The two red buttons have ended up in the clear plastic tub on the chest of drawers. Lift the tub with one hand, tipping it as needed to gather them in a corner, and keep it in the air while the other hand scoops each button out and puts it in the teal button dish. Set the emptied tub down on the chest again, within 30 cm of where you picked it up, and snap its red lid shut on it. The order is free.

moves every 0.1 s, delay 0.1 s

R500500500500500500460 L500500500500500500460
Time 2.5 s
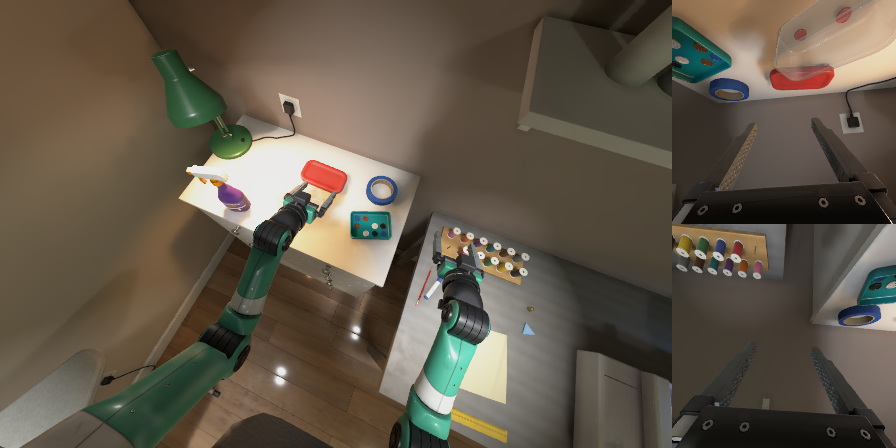C568 R585643297534554577409500540080e540623195 L494643337534554577409500540080e449623236

R497503501501500498460 L500502500500499495460
R494507502503501496460 L499505501500497488460
R491511503504502494470 L498508501501496480460
R489511503505503492500 L497508501501494476470
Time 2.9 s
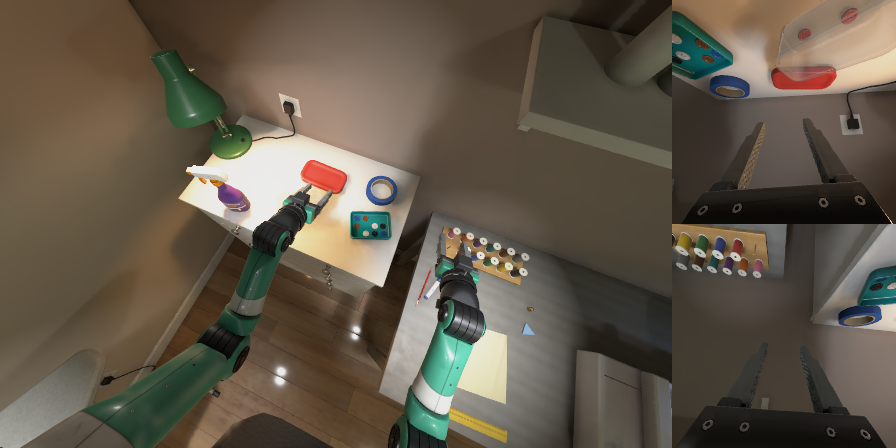C568 R584644298536551578409502541033e539624194 L494644338537551578408509539041e448624234

R489509503506502491500 L497506500501494475500
R488507502507501491500 L497504500501493475500
R489506501507499491500 L496502500501493475500
R488504501507498491500 L496501500500492474500
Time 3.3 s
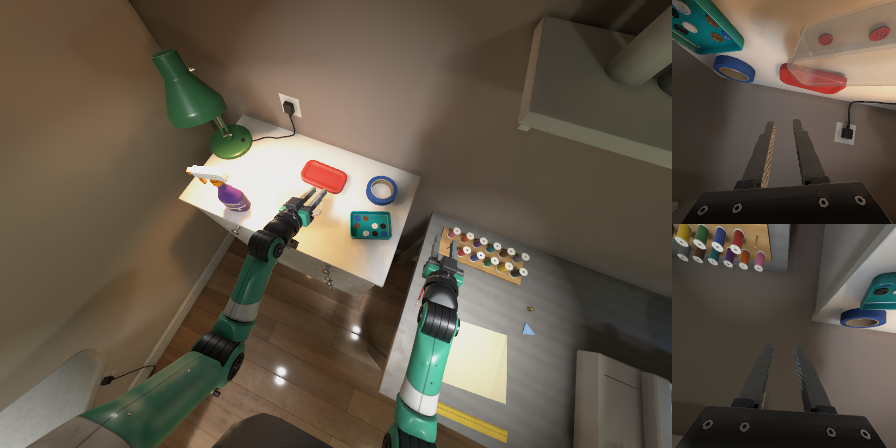C568 R580647298542542580410508543032e536625191 L493646338544539581411533532026e445625230

R488502501507497491500 L496500500500492475500
R488500502508497491500 L495499499500491475500
R488499502508496491500 L495498500501491475500
R487498502508495492500 L494498499500490475500
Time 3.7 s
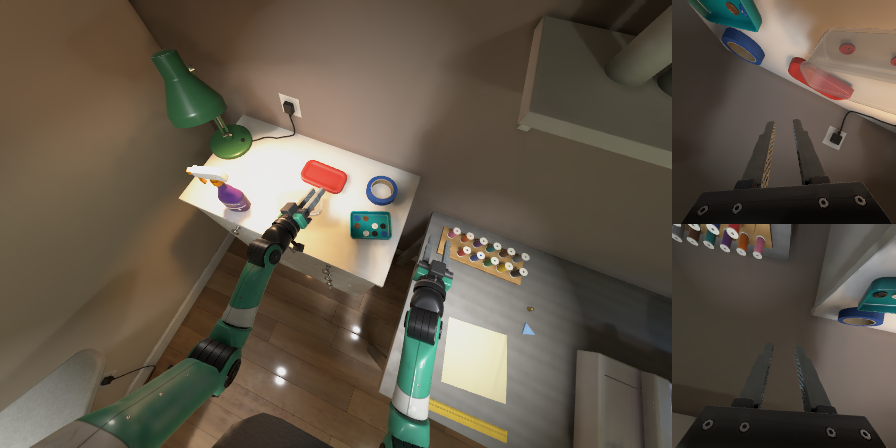C568 R577647299543531584410513541032e534626188 L491646338545527585421556525026e444626227

R486497502508494492500 L494497500500490475500
R485497502508493493500 L493497500500490476500
R484497502507492493500 L493496500500490476500
R483496502507491493500 L493497499500490476500
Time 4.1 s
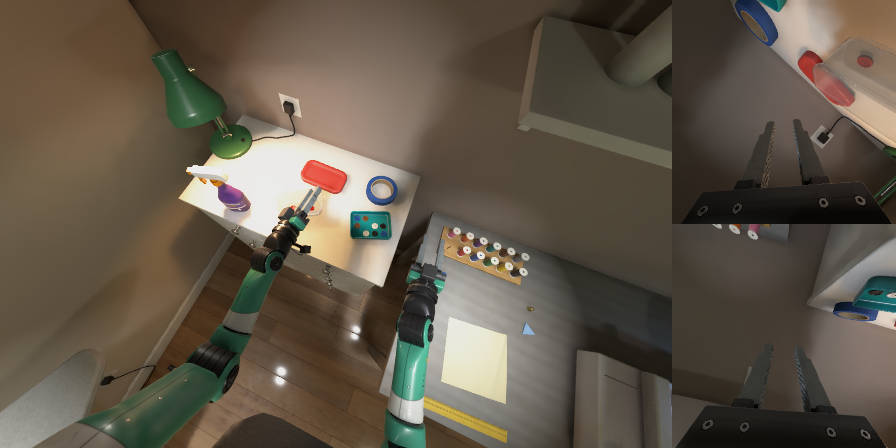C568 R572646300540521589409518536032e533626185 L489645338541515590436575517026e443626225

R482496502506491493500 L494497499500490475500
R481496503506490494500 L493497499500490475500
R481496503506490494500 L493497500499490476500
R480497503506489495500 L492497500499490476500
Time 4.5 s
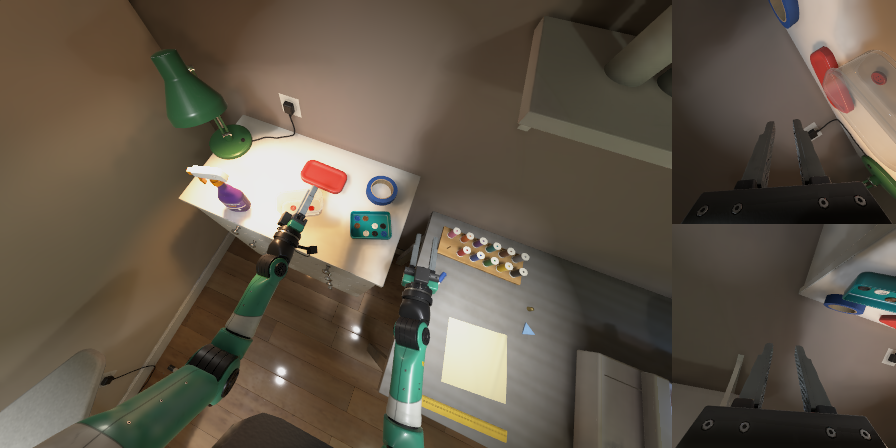C568 R567645300531512594407522528032e533627184 L487644338535505594457590511026e443626224

R480497503505488495500 L493497500498489476500
R479499504504488495500 L493498500498489476500
R479500504503487496500 L493498500498489476500
R478500504502486496500 L493499499499489476500
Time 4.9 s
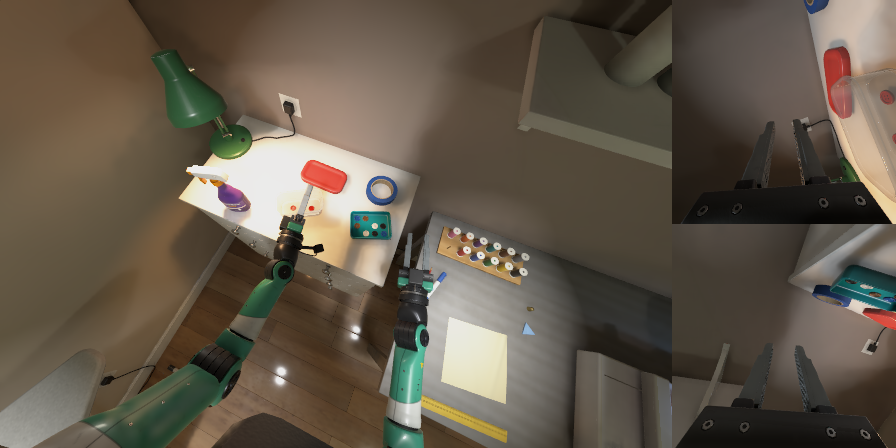C568 R560644302520506598405526518032e533627183 L485643338524500597481598505026e445626225

R478501503501486497500 L493499499499489476500
R478502503500485497500 L493500499499489476500
R478503503499486497500 L493500500498489476500
R478504503498486497500 L493500500498489476500
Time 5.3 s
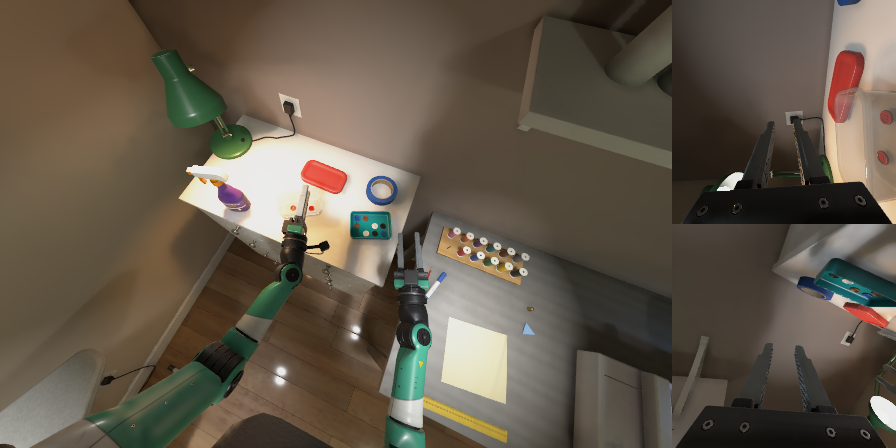C568 R554645303505505600404529504032e534626184 L483643337512496599506600503026e446626226

R478505503497486497500 L494500499498488477500
R479506503497486497500 L493501499498488477500
R480507502496485497500 L493502498498488477500
R480508502495485497500 L493502499498488477500
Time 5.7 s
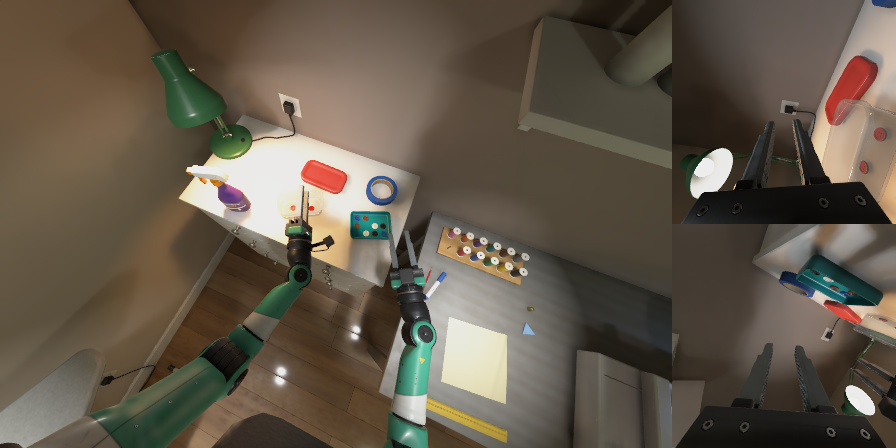C568 R547646304491508599406532489032e535626186 L481643337499497600531595503026e449625228

R480508501494486497500 L492503498498488477500
R480509501493486497500 L493503498498487477500
R481509500493487497500 L492504497498487477500
R482509500492487497500 L492505496497486477500
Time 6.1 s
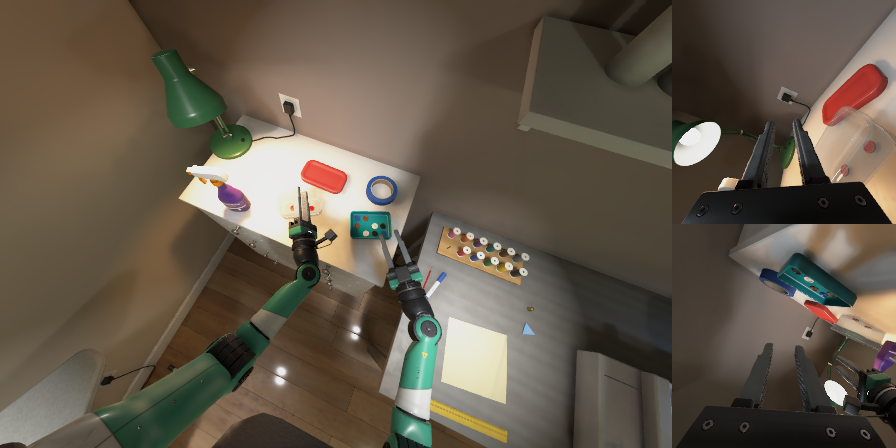C568 R541649304476515596410534472032e536625189 L478644336485502599553585507026e452624230

R483510499491487497500 L492506496497486477500
R483511498490487497500 L492506496497486478500
R484510498490488496500 L492507496497486478500
R485510497490488496500 L492507495497486478500
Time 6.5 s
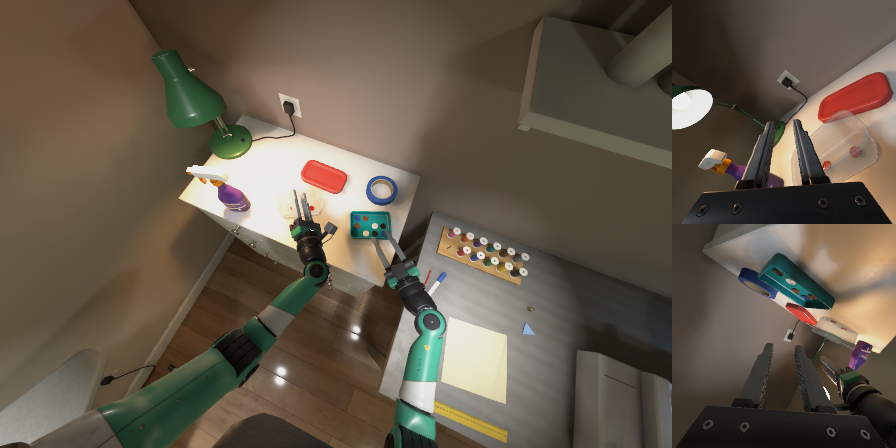C568 R535652304464525590416533457032e537624192 L476646335472510596570570513026e456623232

R486510497490489496500 L492508494497485478500
R486510496489489496500 L492508493497485479500
R486510496489489495500 L492509493497484479500
R487509495489489495500 L492509492497484479500
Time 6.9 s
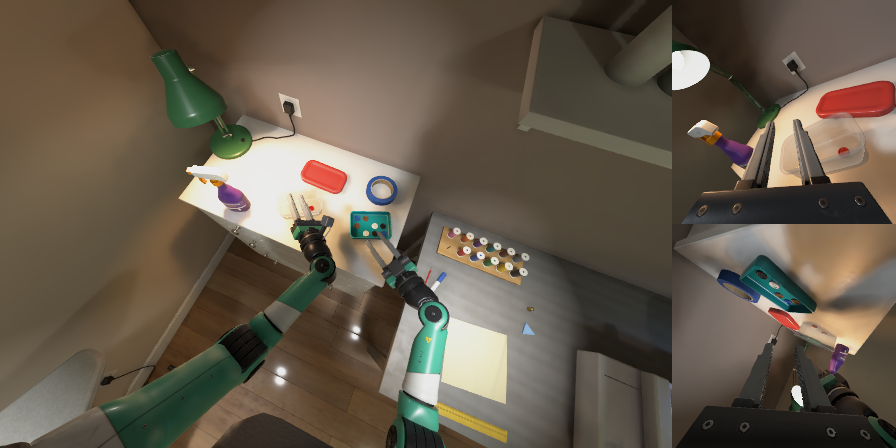C568 R531655303455536582423531444032e539623196 L473648333461521590582553523026e458622234

R488509495489490495500 L492509492497484479500
R488509494488490495500 L492510491496484480500
R488508493488491494500 L492510491496483480500
R489507493488491494500 L493510491496483480500
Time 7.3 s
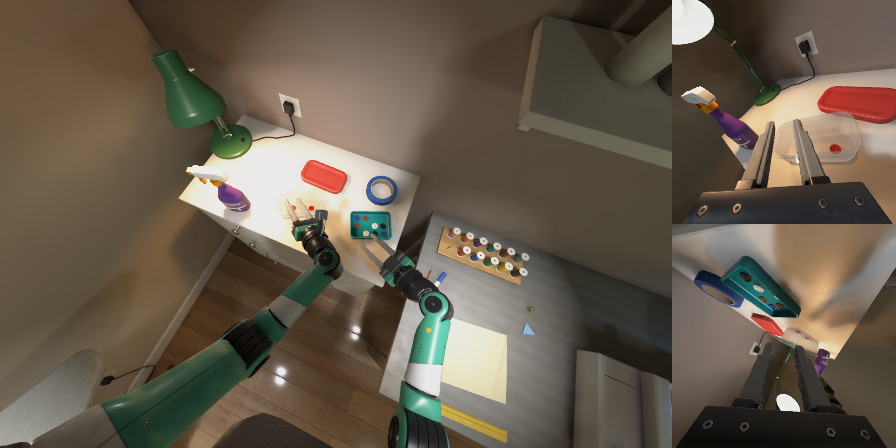C568 R527658301449548571432528432032e540622200 L471651331452534581586535536026e461620236

R490506493488491493500 L494510490496483480500
R490506493488491493500 L494509490496483480500
R490505492487492493500 L494509489496482481500
R490504491487492493500 L495508489495482481500
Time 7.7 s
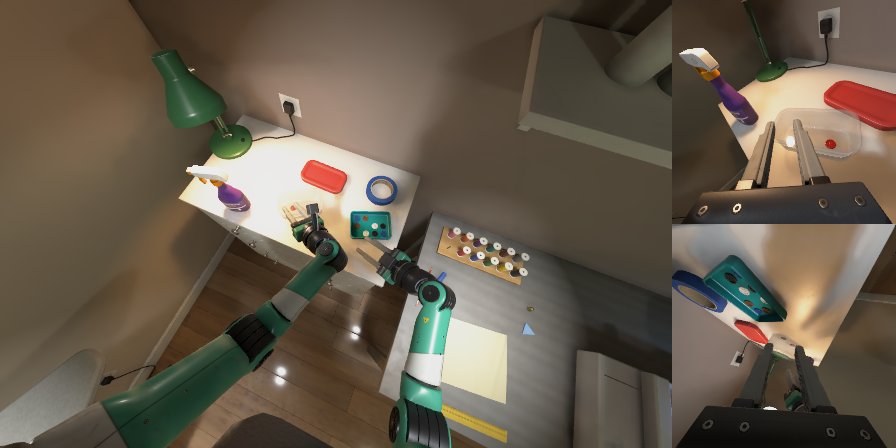C568 R524660299447560559440523423032e540620204 L469654328447548570584518551026e463618239

R491502491488493492500 L496508489495482481500
R491501491488493492500 L496507489495482481500
R491500491488493492500 L497506489495482481500
R491499491488494492500 L497506489495481482500
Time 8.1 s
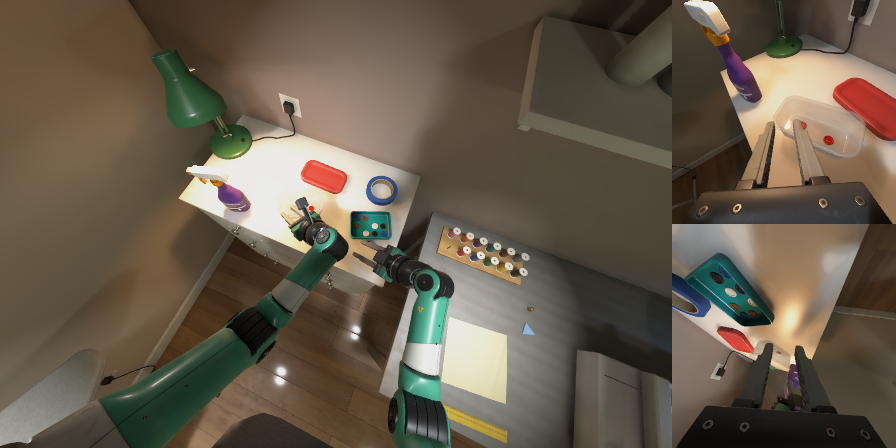C568 R521660296449572547448517416032e539618208 L468656324446563557575505566026e464617243

R491498491488494491500 L498505489495481482500
R491497490488494490500 L499504489495481482500
R491495490488494490500 L498502489494481482500
R490494489489495490500 L499500489494482482500
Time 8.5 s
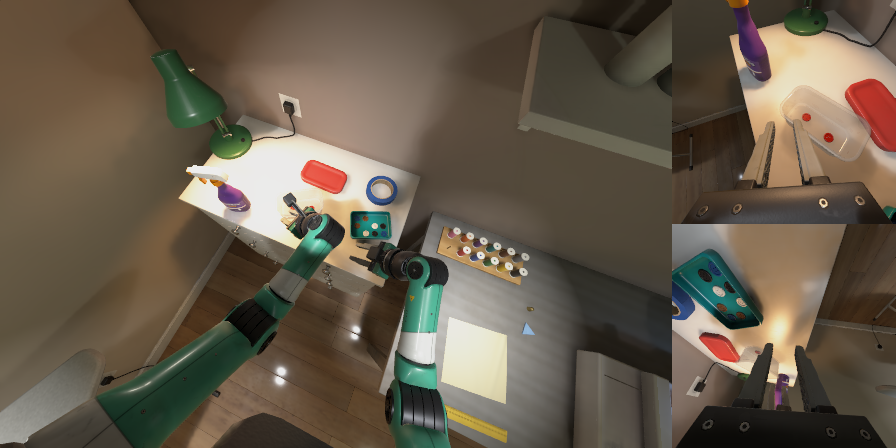C568 R518660293454582534455511411032e537615213 L467658321450575542560496580026e464615246

R490492490489495490500 L498499490494481483500
R489491489489495490500 L499498490494481483500
R488489489489495489500 L499495491494481483500
R488487488489496489500 L498493492494481482500
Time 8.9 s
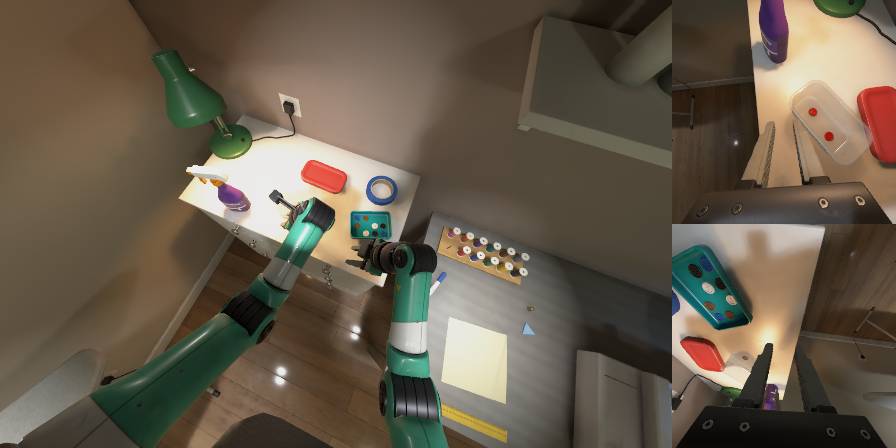C568 R515657290461590521460505408032e534612218 L466657318458586527541492591026e462613251

R489489490492497491500 L498494493495485486500
R493492494495498494500 L499496496496490491500
L500498498498496496500
hold
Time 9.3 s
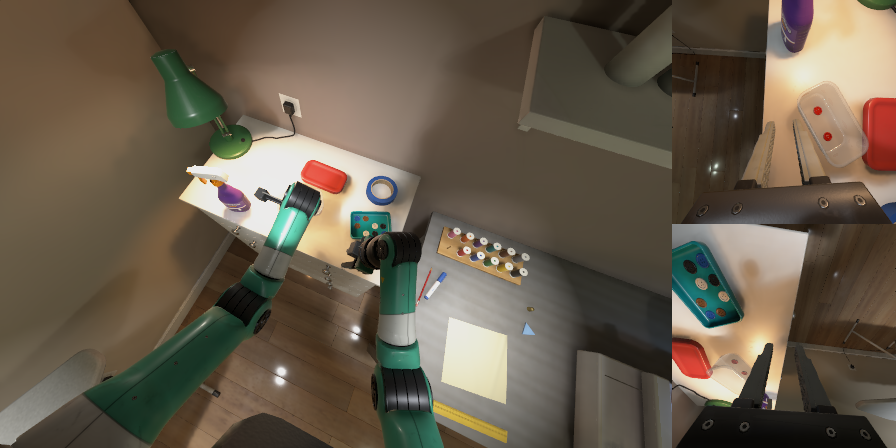C568 R512654287468594514463501407032e531610221 L466656316466592518528492596026e461612254

hold
hold
R500500500 B501499501
B504494506
B511486514
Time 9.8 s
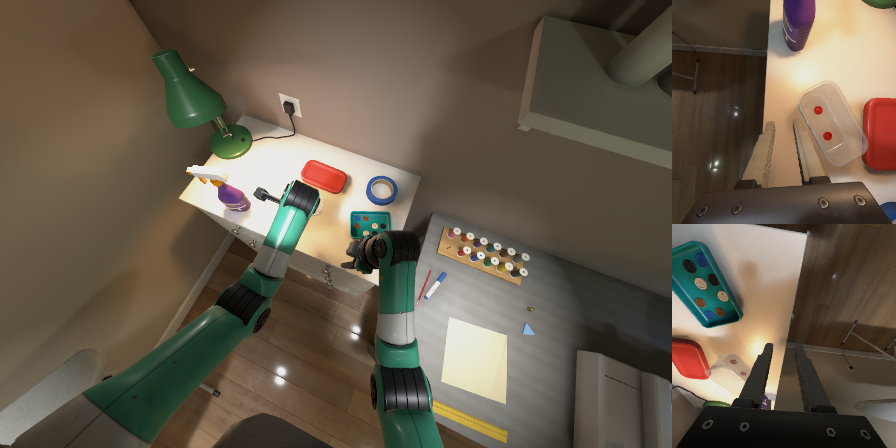C568 R512654287468594513464501407032e532610221 L466656316466592518527492596026e461612254

B520476525
B528467535
B535458543
B540452549
